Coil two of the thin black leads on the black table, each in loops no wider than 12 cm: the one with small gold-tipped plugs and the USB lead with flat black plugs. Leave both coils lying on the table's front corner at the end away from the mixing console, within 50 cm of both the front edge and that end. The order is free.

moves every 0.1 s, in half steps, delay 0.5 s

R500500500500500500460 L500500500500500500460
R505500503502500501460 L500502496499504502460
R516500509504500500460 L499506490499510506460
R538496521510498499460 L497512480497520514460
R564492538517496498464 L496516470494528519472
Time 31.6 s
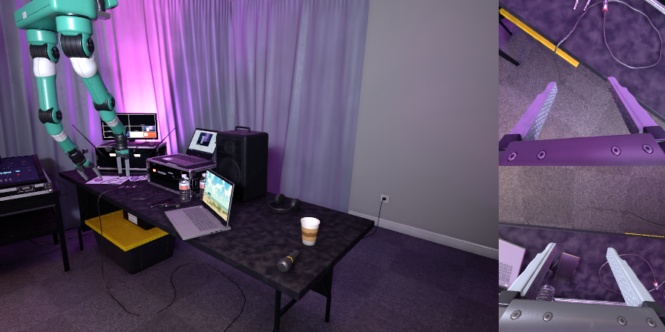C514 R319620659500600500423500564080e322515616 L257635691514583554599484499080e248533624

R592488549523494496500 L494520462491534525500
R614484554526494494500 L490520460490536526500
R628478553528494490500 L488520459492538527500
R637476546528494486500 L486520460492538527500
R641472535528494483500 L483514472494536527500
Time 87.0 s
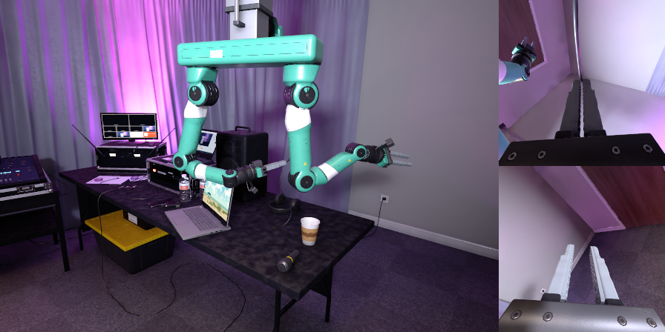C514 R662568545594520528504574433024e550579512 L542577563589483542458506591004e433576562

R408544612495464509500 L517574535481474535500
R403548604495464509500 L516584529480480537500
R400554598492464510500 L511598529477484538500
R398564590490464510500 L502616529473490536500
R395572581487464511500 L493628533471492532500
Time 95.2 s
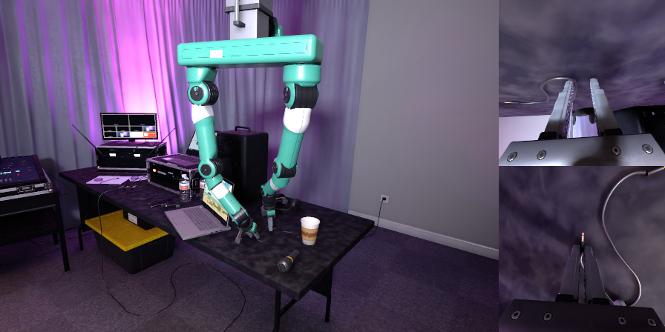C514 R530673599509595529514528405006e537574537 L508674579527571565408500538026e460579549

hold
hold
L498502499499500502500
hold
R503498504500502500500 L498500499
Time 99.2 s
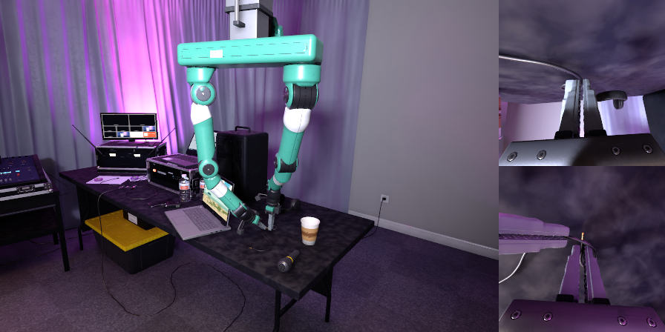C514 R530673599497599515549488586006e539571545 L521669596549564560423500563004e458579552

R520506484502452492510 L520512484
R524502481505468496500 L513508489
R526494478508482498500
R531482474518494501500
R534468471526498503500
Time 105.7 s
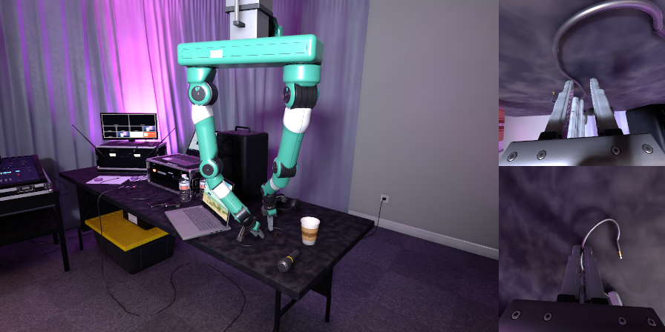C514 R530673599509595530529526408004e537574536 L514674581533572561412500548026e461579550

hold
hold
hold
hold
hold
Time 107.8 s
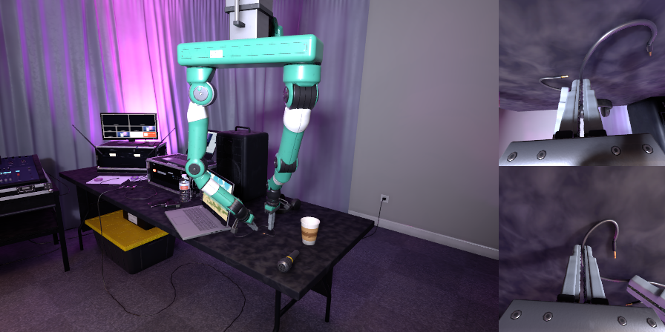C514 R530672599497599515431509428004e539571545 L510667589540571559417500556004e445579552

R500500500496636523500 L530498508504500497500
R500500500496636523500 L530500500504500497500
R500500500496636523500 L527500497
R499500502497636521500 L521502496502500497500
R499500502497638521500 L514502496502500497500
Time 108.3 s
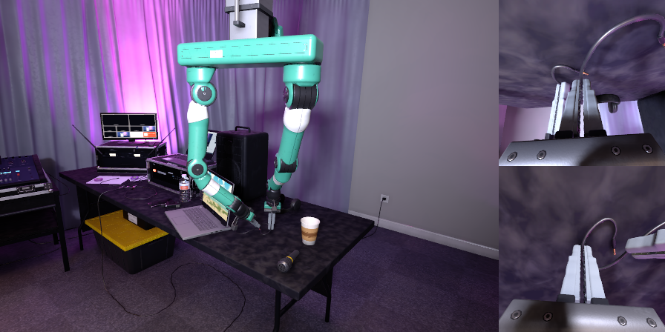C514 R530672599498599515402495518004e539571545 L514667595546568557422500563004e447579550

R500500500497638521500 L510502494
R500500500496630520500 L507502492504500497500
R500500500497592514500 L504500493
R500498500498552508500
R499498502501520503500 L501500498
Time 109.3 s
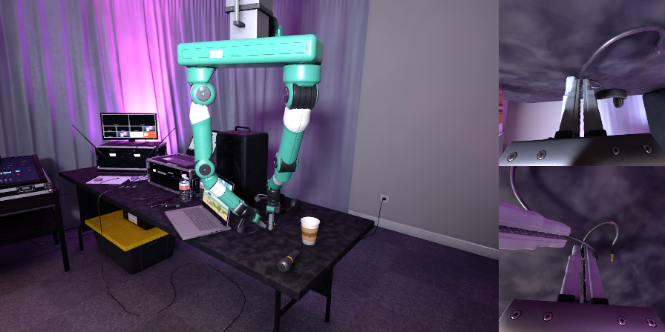C514 R530672599497599515540487591004e539571545 L521667595549564560423500563004e454579552

L498502499
hold
hold
hold
R502500501501456494500
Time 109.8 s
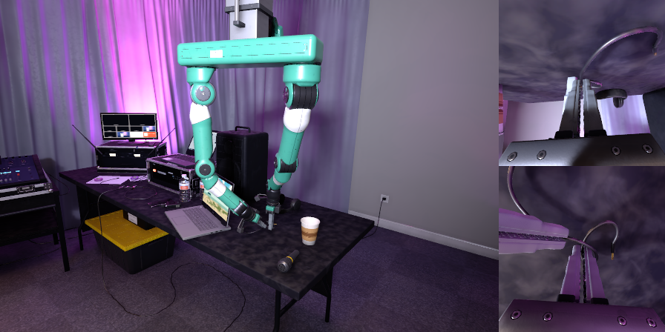C514 R530672599498599516541487590004e539571544 L521667595549564559423500563004e454579552

R503500499502414488500 L500502500
R507502495502406485500 L505508496
R510504490501422487510 L509516491
R514506487501440489509 L516522488
R518506485502452492510 L517524486
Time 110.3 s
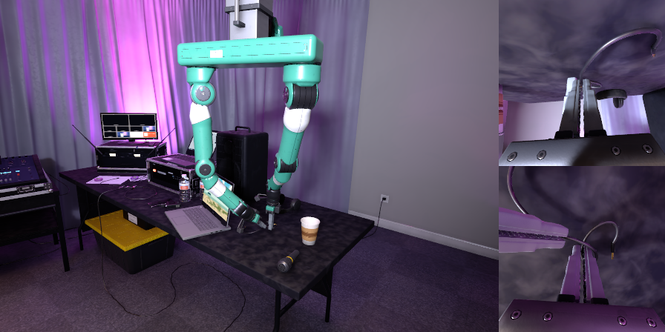C514 R530672599498599516541487590004e539571544 L521667595549564559423500563004e454579552

R521502482505468496500
R525494480510484499500
R531482474517494503500 L501504498
R534468471525498505500
R532456472526500503500
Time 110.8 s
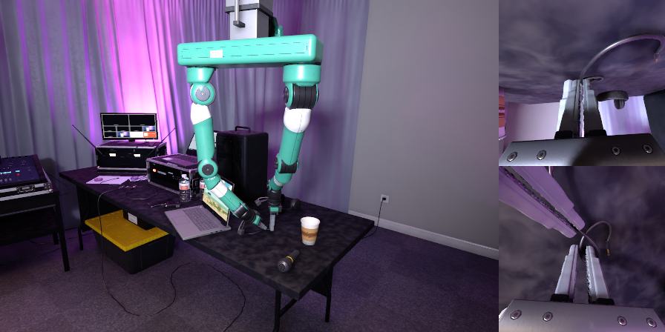C514 R532673598498599516484484598013e540572542 L523670593549564560423500563004e461579552

R523452479522494501500
R513464489517460489500
R506480497512422475500
R503492499509394464500
R500498500507384458508
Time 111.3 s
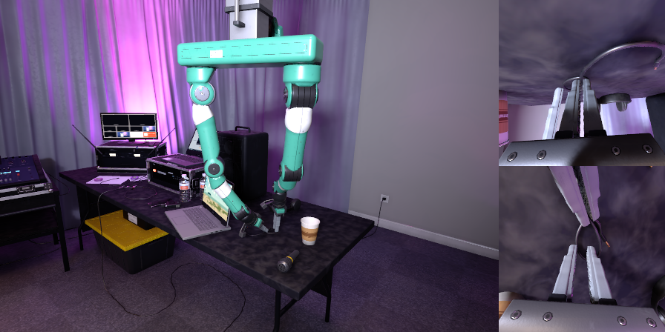C514 R537671594496597523474476594015e544577529 L524672593549564559423500563004e464579552

R500500500508380456500
R500500500508378456500
R500500500506376456500
R500500500506376456500
R500500500506376456500
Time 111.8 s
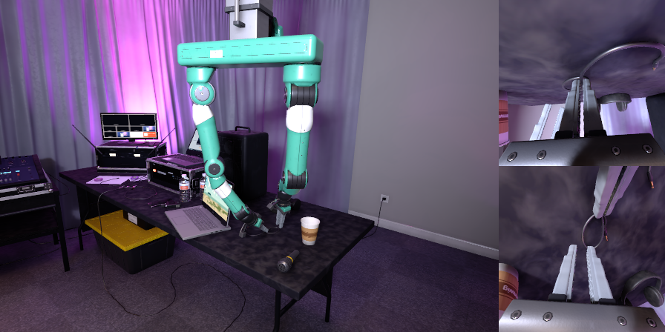C514 R540664591494594533434471570015e545579516 L524672593549564559423500563004e465579552

R500500500506378456500
R500500500508378456500 L502500501499500502500
R500500500508378456500 L503500504496500503500
R500500500506376456500 L505500507495500504500
R500500500506376456500 L507500508495500504500
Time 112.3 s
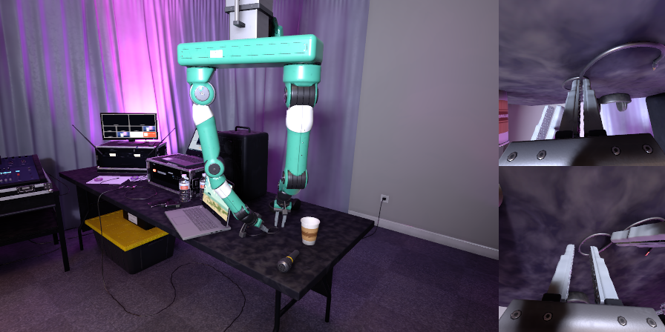C514 R540664591494594534400494499023e545579516 L524672592549564559423500563004e465579552

R500500500506376456500 L508500511494500506500
R500500500508378456500 L509500509493500505500
R500500500508378456500 L508500511493500505500
R500500500508378456500 L507500508
R500500500506376456500
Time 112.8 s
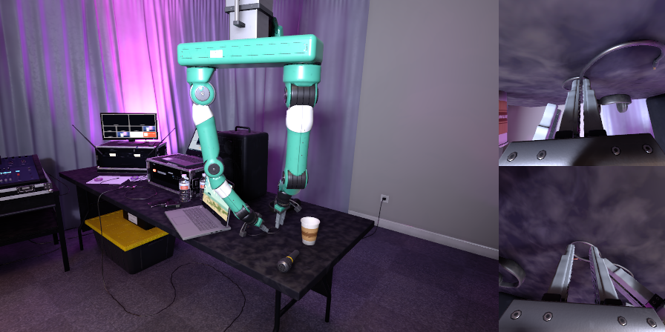C514 R540664591494594534448526419023e545579516 L524672593547566558423500563004e464579553

R496500503505382457500
R475502520503416470500
R454508538498454483500
R444518547490482492500
R449526543481494497500
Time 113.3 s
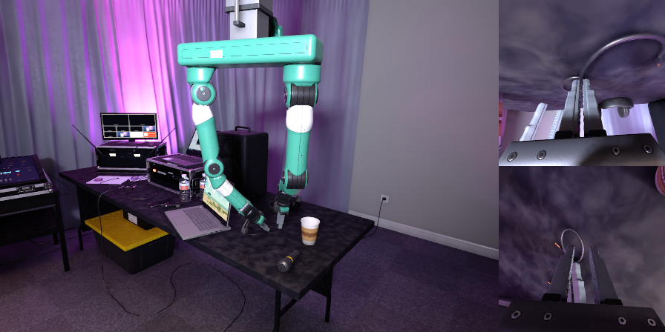C514 R540664591494594534529534410023e545579516 L526672595545570555423500563004e463579553

R467536527474500497500
R483540514472500496500
R495534504479500497500
R498524499488500498500
R499514497
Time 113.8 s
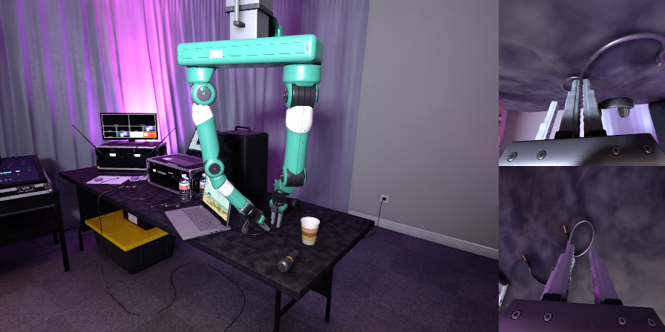C514 R534666596495595531577523440023e544578523 L526672595545570555422500563004e463579553

hold
hold
R501500498500500500476
hold
hold
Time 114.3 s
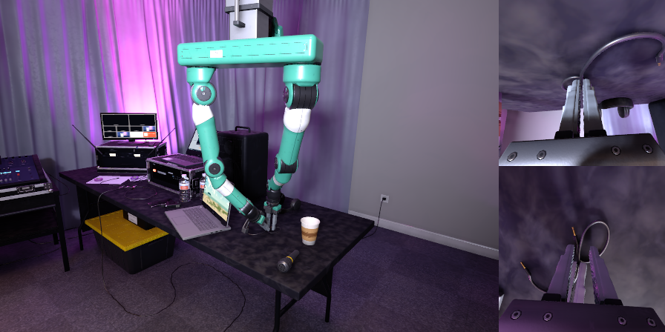C514 R530673599497599516578512438023e539571545 L526672595545570555423500563004e463579553

hold
R500502500
L499500502499500502500
hold
hold
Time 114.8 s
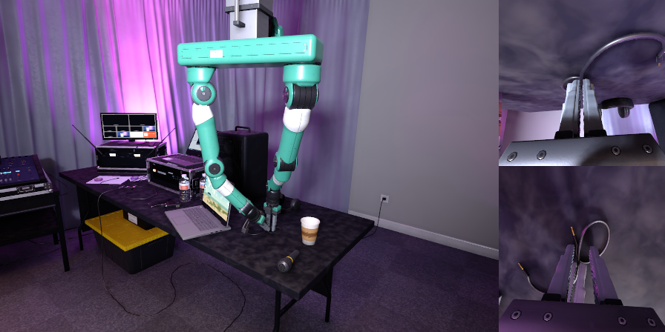C514 R530673599498599516577512438014e539570546 L526672595545570555423500563004e463579553

hold
hold
R501496498501498498500 L497504496500502500522
R501494498502496497500 L492510493500504500500
R501494498506490494500 L485514485500510500500
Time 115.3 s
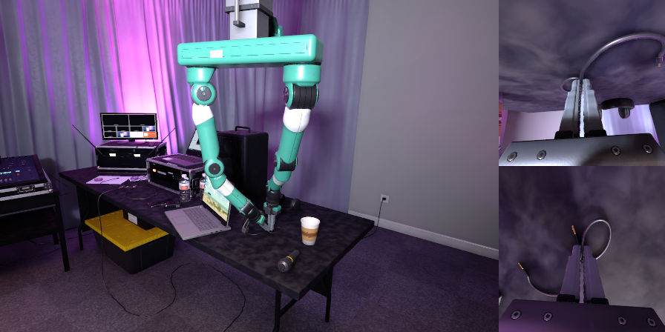C514 R530674599498599516577512438004e539570547 L526672595545571555423500564004e463579553

R502496501508484490500 L477514476499514502500
R499498502513476484500 L470510463499522502500
R499500502516472479500 L464506453498530503500
R497500501517468477500 L461504446496534503500
R498500499514470478500 L465502448497532501500
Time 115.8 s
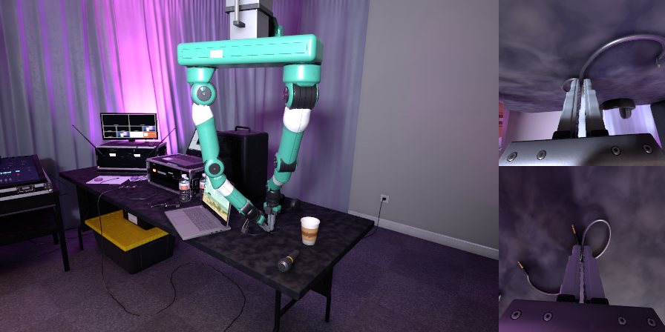C514 R530673599498599516578511439004e539571545 L526673595546571554424500565014e463579553

R498500499510476485500 L472502459500524500500
R500500500505484491500 L481502473500516500500
L490502485
hold
hold
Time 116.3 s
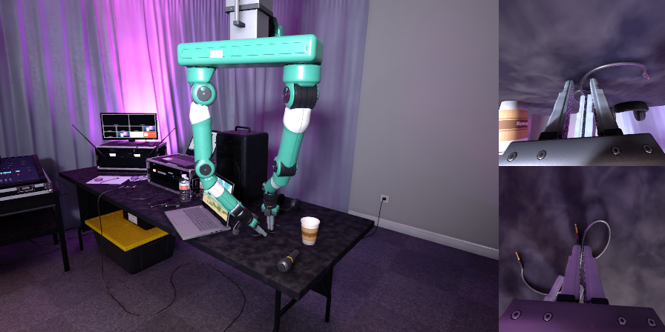C514 R530673599507596527590505457004e538574538 L519674586555572543438500579026e451579551

L498502499499502502474
hold
hold
L500502500
hold
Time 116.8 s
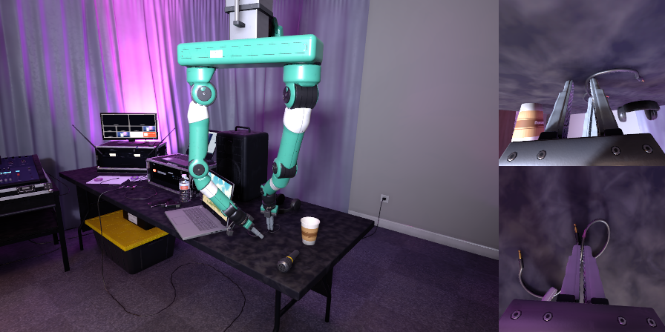C514 R530673599509595530593502464004e537574536 L516674582558572539444500583026e447579550

hold
R500500500499502502500 L502500501500498500500
R500498500492510510500 L500492500501494498500
R500496500486520517500 L499486497501492498500
R500496500479528525500 L499480497501490498500
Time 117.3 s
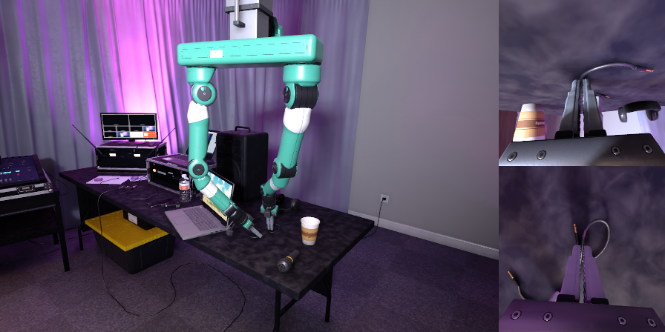C514 R530673599509595530593502464004e537574536 L516674582558572538445500583004e447579550

R500496500478534527500 L498480499500488500500
R500498500483544523500 L497484501500484500500
R500498500490556517500 L499490502501478498500
R500500500495564513500 L496494503501476498500
R500500500498572512500 L497496505501474498500
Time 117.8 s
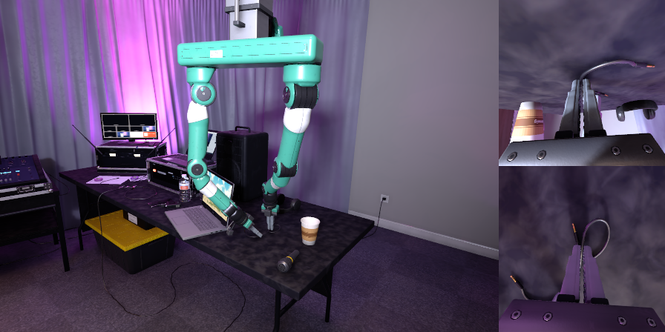C514 R530673599505597525590506457004e538574538 L516673582557571541442500582004e446579550

R500500500498592515500 L495492513504474497500
R500500500497614517500 L492488518504476497500
R498500499496630520500 L489484528504484497500
R498500499497636521500 L491484534504490497500
R499500502496640523500 L492488539505496496500
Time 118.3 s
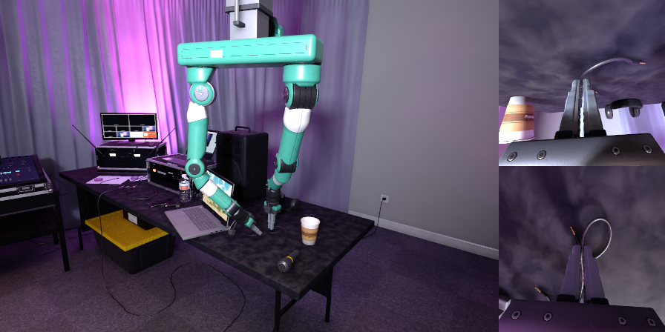C514 R530672599498599515567513427004e539571544 L515670582552571548432500573004e445579551

R500500500496640523500 L497490539
R500500500496640523500 L503494536505500496500
R500500500497640521500 L509496533505500496500
R500500500496640520500 L515500527505500496500
R500500500495640522500 L518500521504500497500
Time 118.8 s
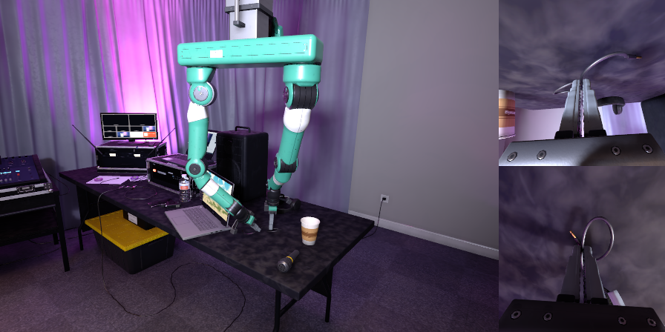C514 R530672599498599515479515403004e539571544 L513668588546569556423500563004e445579552

R499500502496640523500 L520500518504500497500
R500500500496642523500 L523500513504500497500
R500500500497642521500 L525500509504500497500
R500500500497642521500 L524500506504500497500
R500500500497640521500 L520502504504500497500
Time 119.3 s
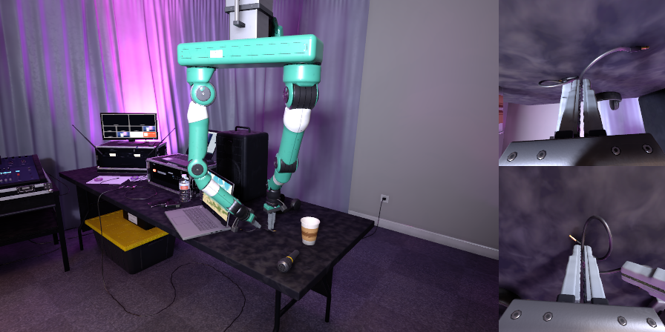C514 R530672599498599515409505458004e539571544 L515667594548566558423500563004e447579550

R500500500497634521500 L517502503504500497500
R500500500497596517500
L504500500501500498500
R500498500500520504500
L500502500
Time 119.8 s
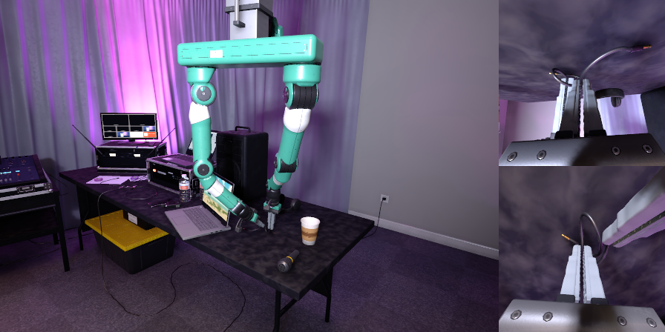C514 R530672599498599515423489563004e539571545 L520667596549563560423500563004e453579551

R500500500
hold
L500500500
hold
hold
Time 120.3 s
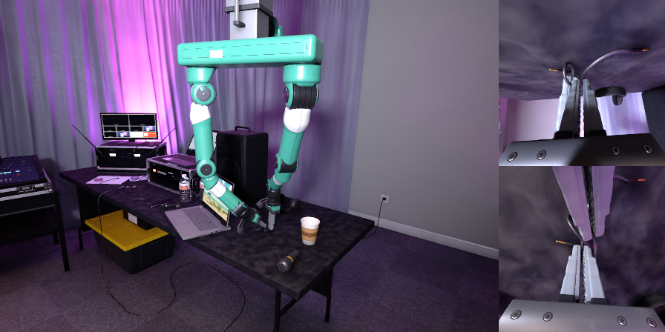C514 R530672599497599515456485589004e539571544 L521667597550562561423500563004e455579552

R500500500502456492500
R500500500503416486500 L501502498
R507502495502406485500 L507508495
R513502489501422487510 L513516489
R520504484500440491509 L519524486
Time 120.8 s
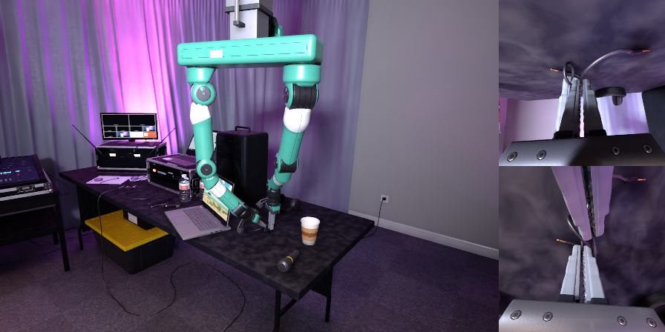C514 R530672599497599515456485589004e539571544 L521667597550562561423500563004e456579552

R522504480502450492507 L521524482
R525502480505468496500 L517518486
R526496478510482499500
R531482474518494501500
R534468471526498503500
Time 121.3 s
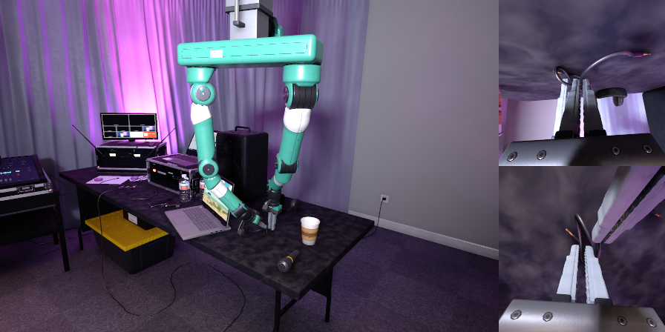C514 R531672598498599516419489557014e540572544 L522669596550562561423500563004e458579552

R532456472528500504500
R523452479524494502500
R513462489517464489500
R506480497512428475500
R503492499509400464500
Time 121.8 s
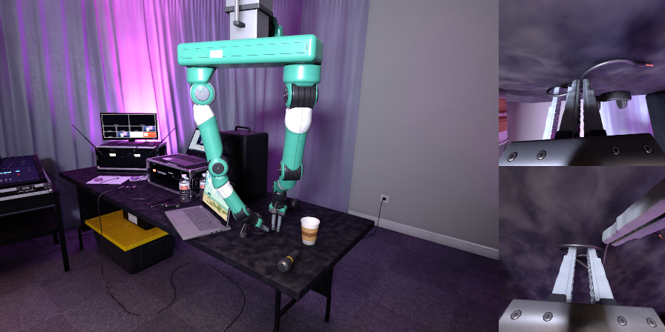C514 R538671593496597524409487540016e544577528 L525671594550562561423500563004e468578553

R500498500506386460508
R500500500507382458500
R500500500507382458500
R500500500507382458500 L501500503499500502500
R500500500506382456500 L503500504498500503500
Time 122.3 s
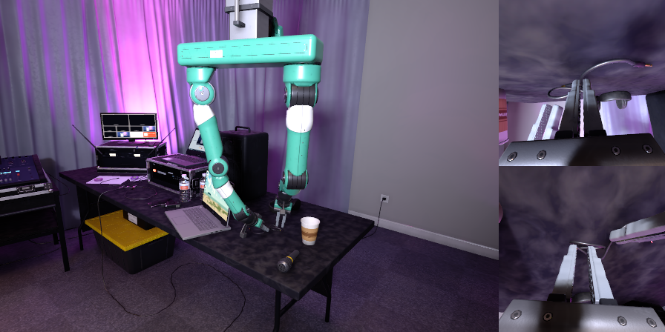C514 R541664590495594534402489515016e545579515 L525671593550562561423500563004e468578553

R500500500506382456500 L502500505494500506500
R499500502506382456500 L504500505492500507500
R500500500507382458500 L503500506492500507500
R500500500507382458500 L506500506490500506500
R500500500507382458500 L506500506492500507500
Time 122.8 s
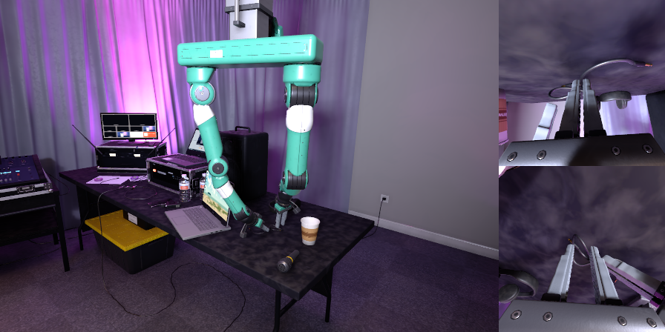C514 R541664590494594534425518437024e545579515 L525671594550562561423500563004e468578553

R500500500507382458500 L505500503492500507500
R500500500508382456500
R495500504506388460500 L502500501
R474504522503420470500
R449508543498456483500
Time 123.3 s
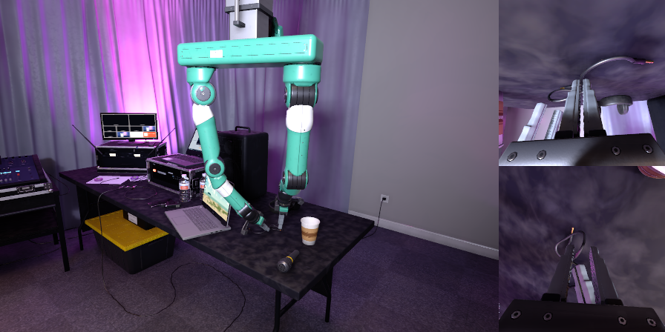C514 R541664590494594534514534407024e545579515 L526672595546568557422500563004e464579553

R440516551490484492500
R445526545481496497500
R466536529474500497500
R482540515471500495500
R495534504477500496500
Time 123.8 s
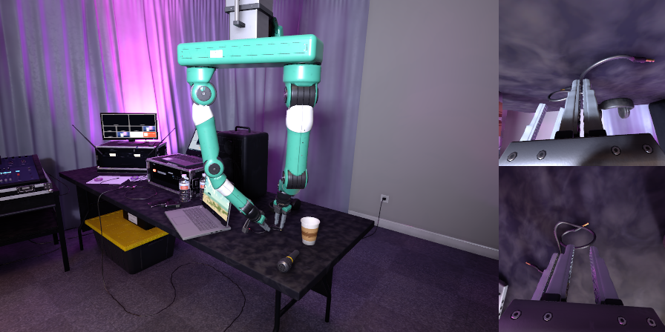C514 R537665593495594533576525440024e544579519 L526672595545571555422500563004e463579553

R498524499
R500514496
hold
hold
R501502498500500500490
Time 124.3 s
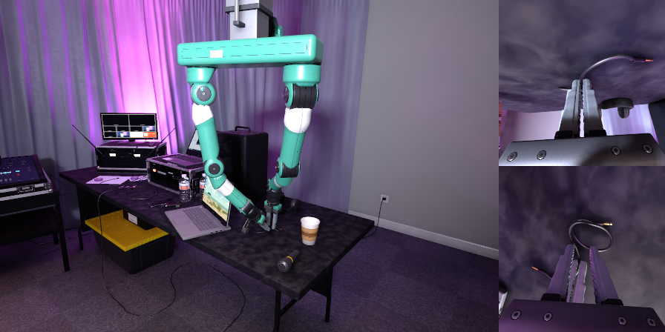C514 R530671599497598519577514438024e541574538 L526672595545570555422500563004e463579553

R501502498500500500490
R501500498500500500490
R500500500500500500493
R500500500500500500493
R500500500500500500495
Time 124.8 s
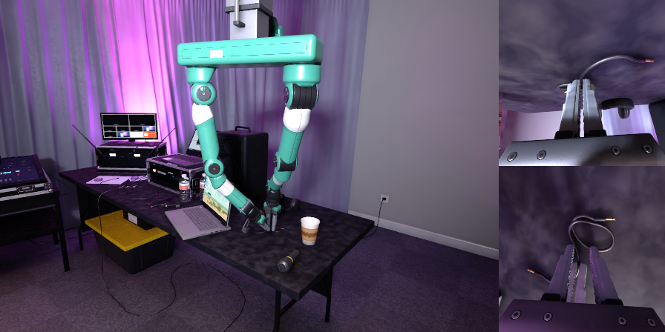C514 R530673599498599516578512438024e539570546 L526672595545571555422500563004e463579553

hold
hold
hold
hold
hold
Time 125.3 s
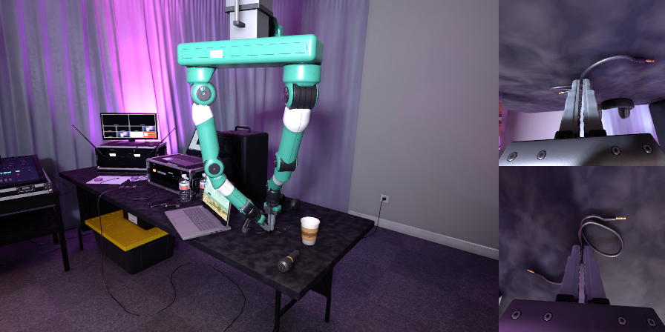C514 R530673599498599516578512438004e539570546 L526672595545571555423500563004e463579553

R499498497501498498500 L498506499500502500522
R499496497502492497500 L496510495500506500500
R499496497504484493500 L491514491500510500500
R500496500509476489500 L488514484500514500500
R501498503510470485500 L487510479499518502500
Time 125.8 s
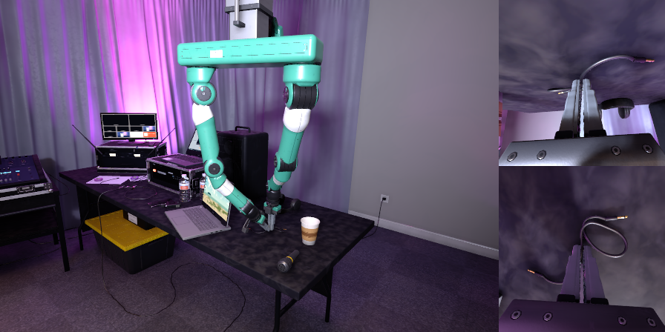C514 R530673599498599516577512438004e539570546 L526672595545571555423500563004e463579553

R500500500511466483500 L485506473497520501500
R499500502511464481500 L486502472496522503500
R500500500511464481500 L487500470497522501500
R500500500511464481500 L488500468499524502500
R500500500508464482500 L491500467500522500500
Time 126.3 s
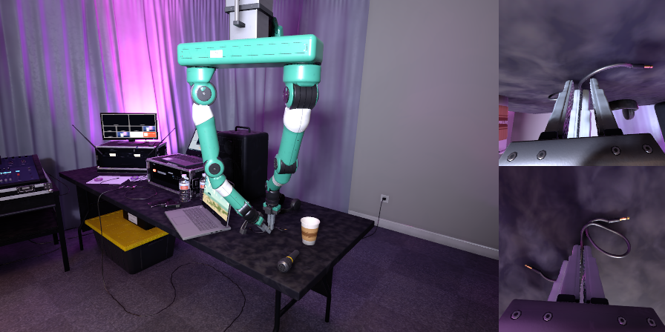C514 R530673599501598519585509448004e539572542 L525674593549571551427500569026e462579553

R500500500506470485500 L494502474500518500500
R499500502503478490500 L495502481500514500500
R500500500
hold
hold
